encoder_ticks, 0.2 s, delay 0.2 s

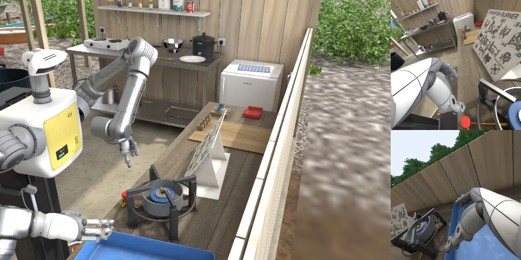R joints -37 76 29 122 -60 30 -154, 436 -356 251, 20 84 -50, 97 -24 0, 104, tips 9 -10 133, 25 113 135, 7 113 135, -11 113 131. L joints 129 25 -110 116 -63 86 23, 386 51 212, 27 5 -96, 19 -98 1, 69, tips 12 -8 134, 26 -93 136, 7 -94 135, -11 -44 71. Torso joints 713. Base. Camera 881 -1022 933, -19 87 -45, 97 22 3
1627,2918,2381,3436,1370,2391,295,104,9,-10,133,25,113,135,7,113,135,-11,113,131,3512,2328,800,3369,1337,3026,2310,69,12,-8,134,26,-93,136,7,-94,135,-11,-44,71,713,0,0,2048

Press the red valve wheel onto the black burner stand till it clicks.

1627,2919,2381,3436,1370,2391,296,103,8,-10,132,25,112,135,7,113,135,-11,113,131,3532,2340,793,3392,1320,3030,2336,70,12,-8,134,26,-93,136,7,-94,135,-11,-44,71,713,0,0,2048
